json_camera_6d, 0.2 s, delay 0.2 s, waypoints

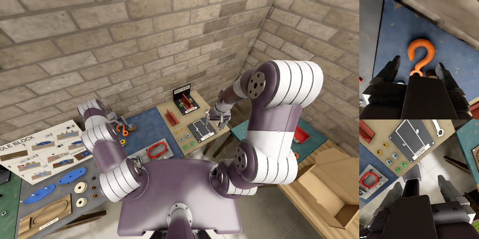R 202 24 693, 0 53 85, 100 -2 1, 94. L -475 61 954, 0 54 84, 71 -60 38, 94. Base. Camera 885, 0 -53 -85
{"right": {"position": [0.202, 0.024, 0.693], "rotation": [-0.018, -0.845, 0.534, 1.000, -0.015, 0.010], "gripper": 0.094}, "left": {"position": [-0.475, 0.061, 0.954], "rotation": [-0.707, -0.595, 0.383, 0.707, -0.597, 0.380], "gripper": 0.094}, "base": [0.000, 0.000, 0.000]}

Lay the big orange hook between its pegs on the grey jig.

{"right": {"position": [0.202, 0.024, 0.693], "rotation": [-0.018, -0.846, 0.533, 1.000, -0.015, 0.011], "gripper": 0.094}, "left": {"position": [-0.473, 0.062, 0.955], "rotation": [-0.709, -0.591, 0.385, 0.705, -0.599, 0.379], "gripper": 0.094}, "base": [0.000, 0.000, -0.001]}
